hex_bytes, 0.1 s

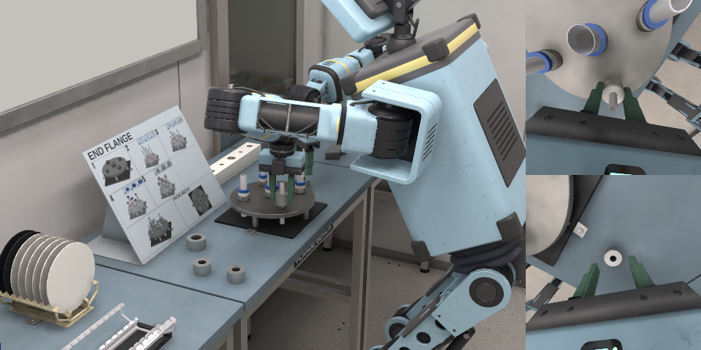R 113 845 2154, 0 100 -1, -41 1 91, 53. L 45 823 1893, 0 100 0, 97 0 -26, 34. Base. Camera 908, 0 37 93, 100 1 0

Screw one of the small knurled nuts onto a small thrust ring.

80080080080080080085B800800800800800800C60800800800
